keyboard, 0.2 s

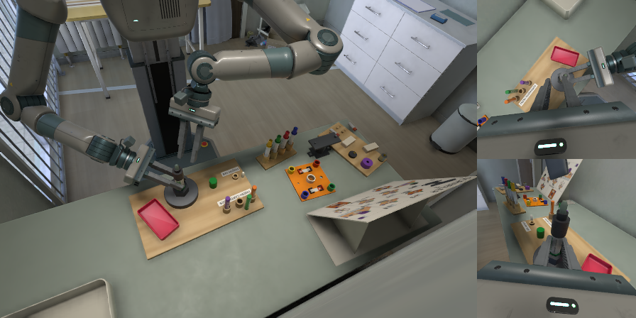R -131 754 455, 90 41 -16, -18 0 -98, 25. L -100 618 466, -17 91 -38, -95 -5 30, 30. Base. Camera 847, 7 80 60, 100 -8 0

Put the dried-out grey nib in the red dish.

R> x25 L> a17 f14 s6 k3 e3
